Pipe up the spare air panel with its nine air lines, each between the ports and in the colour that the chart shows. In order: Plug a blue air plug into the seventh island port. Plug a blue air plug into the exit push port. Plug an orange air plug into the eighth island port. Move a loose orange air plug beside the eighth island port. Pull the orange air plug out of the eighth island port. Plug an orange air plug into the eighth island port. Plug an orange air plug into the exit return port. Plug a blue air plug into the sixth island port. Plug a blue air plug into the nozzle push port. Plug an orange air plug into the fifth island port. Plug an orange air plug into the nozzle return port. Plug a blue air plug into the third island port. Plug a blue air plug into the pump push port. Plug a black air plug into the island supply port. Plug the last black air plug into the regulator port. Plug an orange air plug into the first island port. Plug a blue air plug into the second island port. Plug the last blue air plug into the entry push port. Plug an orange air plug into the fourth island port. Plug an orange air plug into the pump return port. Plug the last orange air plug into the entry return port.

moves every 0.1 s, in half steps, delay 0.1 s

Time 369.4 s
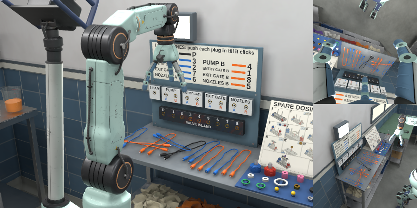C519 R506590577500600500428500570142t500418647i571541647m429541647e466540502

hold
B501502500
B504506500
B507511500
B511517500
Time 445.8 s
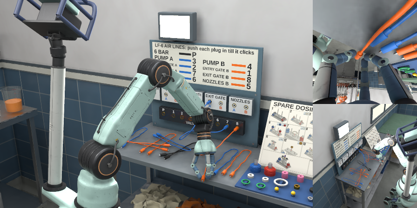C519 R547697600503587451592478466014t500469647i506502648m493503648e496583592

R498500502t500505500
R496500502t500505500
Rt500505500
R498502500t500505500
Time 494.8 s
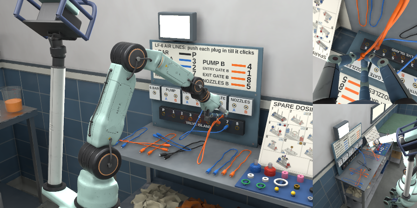C519 R569647650558569543440500580004t500479644i505502647m496501647e474564575

R483474490504518496500
R481468490503520494500
R477464488503526492500
R470450485503536490500i465481467
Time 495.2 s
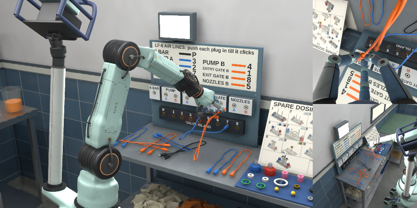C519 R564639647568565534455500589004t500479645i505502647m495501647e467561571

R464436482505546485500
R460428480504554483500t500525486i464480464m535481465
R458426480505556485500t500528483i461478458m538480459
R458428482503556488500t500531480i458477451m541478453
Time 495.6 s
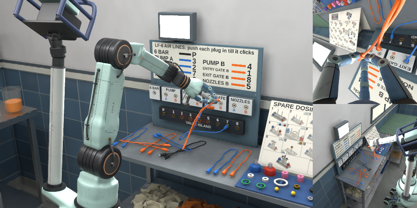C519 R556624642583556508490500600004t500479645i505502647m495501647e461559569

R462436486499554488500t500533478i457476448m542478450
R471452491497542492500
R479470496498528496500t500532479
R490488497500516498500
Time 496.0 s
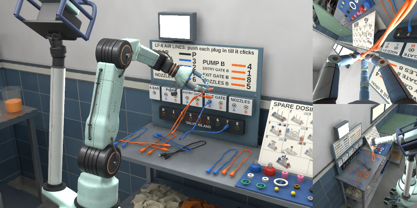C519 R550614639585551484518500598004t500480644i505502647m496501647e462560573

R498498498500506500500
R500500500
hold
hold
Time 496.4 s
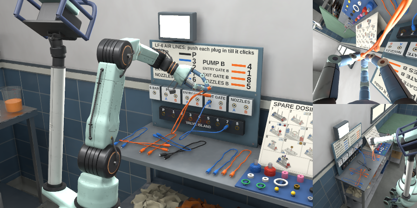C519 R549613639584551480523500597004t500480644i505502647m496501647e463561575

hold
hold
hold
hold
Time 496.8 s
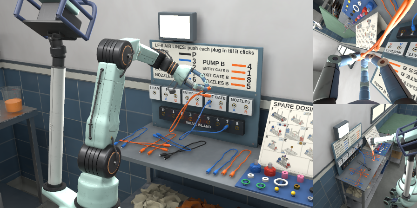C519 R549613639584551480523500597004t500480644i505502647m496501647e463561575

hold
hold
hold
hold
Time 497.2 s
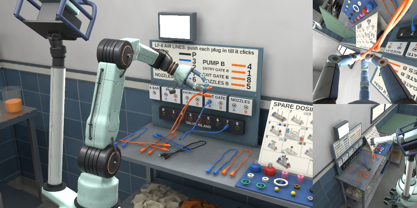C519 R549613639584551480523500597004t500480644i505502647m496501647e463561575

hold
hold
hold
hold
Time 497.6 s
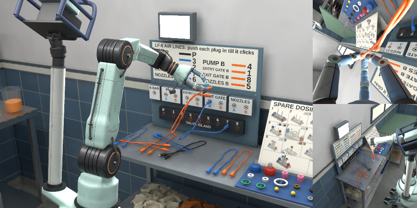C519 R549613639584551480523500597004t500480644i505502647m496501647e463561575

R480512500500506502500
R458526498501512506500
R437540496503516510500
R425548496505520512500
